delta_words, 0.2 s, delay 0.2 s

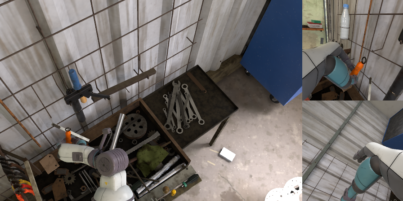R 513 662 509, -88 1 47, 47 3 88, 119, tips 21 -14 152, 30 130 154, 6 130 155. L -283 1129 406, -34 74 59, 94 21 27, 5, tips 22 -40 153, 25 -75 154, 9 -56 79. Camera 1495, 3 89 46, 100 -3 0

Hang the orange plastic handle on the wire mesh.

R away 1t500500500 L left 47 up 4 away 16 ccw 1 close 5t504479493i503520492m500500500
